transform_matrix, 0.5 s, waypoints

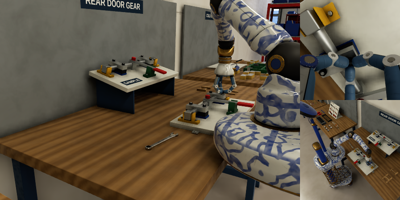R 364 -442 72, 0 -1 -100, -57 82 -1, 8, tips 0 -11 132, 11 7 132, -10 6 132. Base. Camera -5 796 376, 52 -81 -26, -84 -54 0
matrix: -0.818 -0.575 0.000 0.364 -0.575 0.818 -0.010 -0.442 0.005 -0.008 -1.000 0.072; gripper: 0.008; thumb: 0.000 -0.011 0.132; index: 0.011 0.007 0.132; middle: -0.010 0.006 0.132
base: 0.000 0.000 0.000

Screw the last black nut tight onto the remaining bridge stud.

matrix: -0.666 -0.746 -0.002 0.365 -0.746 0.666 -0.005 -0.441 0.005 -0.002 -1.000 0.071; gripper: 0.011; thumb: 0.000 -0.014 0.132; index: 0.012 0.007 0.132; middle: -0.011 0.006 0.132
